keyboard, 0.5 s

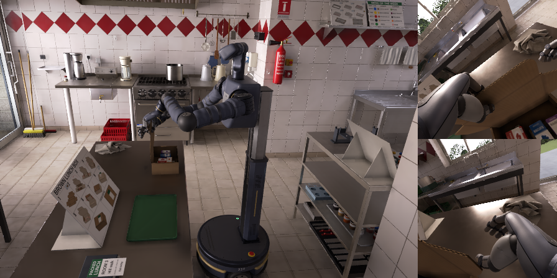R -391 724 1798, -4 56 -83, -100 0 4, 51, tips 15 14 124, 21 80 125, 4 80 125, -13 80 122, -27 83 109. L -324 622 1619, 0 100 0, 99 0 13, 0, tips 15 -39 124, 19 -50 125, 5 -51 124, -13 -50 122, -28 -50 109. Base. Camera 1740, 1 38 93, 100 -3 0

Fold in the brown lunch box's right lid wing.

R> d46 s12 q2 z2 thumb 0 -2 0 L> little 1 1 -1
